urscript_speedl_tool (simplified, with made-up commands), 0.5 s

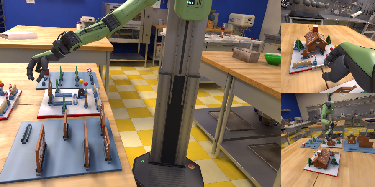R -429 341 967, -22 90 -37, -93 -8 36, 22, tips 15 29 125, 24 65 125, 7 65 125, -10 40 66. Base. Camera 471, 3 36 93, 100 -8 0

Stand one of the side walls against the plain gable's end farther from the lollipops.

speedl(in_tool([0.002, -0.002, 0.001, 0.00, 0.00, 0.00]), a=5)
rq_move(198)
set_thumb([0.000, 0.000, 0.000])
set_index([0.000, 0.000, 0.000])
set_middle([0.000, 0.000, 0.000])
set_ring([0.000, 0.000, 0.000])
set_base([0.000, 0.000, 0.137])
